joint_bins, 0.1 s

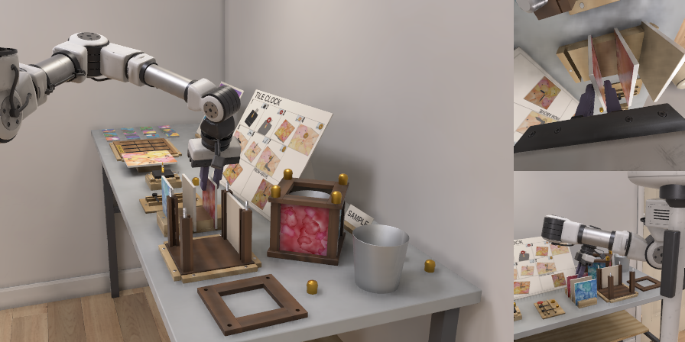R joints -38 102 100 115 97 95 36, 699 -58 104, 15 37 -92, -93 38 0, 19. Torso joints 622. Base. Camera -59 -1013 504, 66 69 -29, 73 -69 1

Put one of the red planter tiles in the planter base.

128 128 128 128 128 128 128 0 128 128 128 128
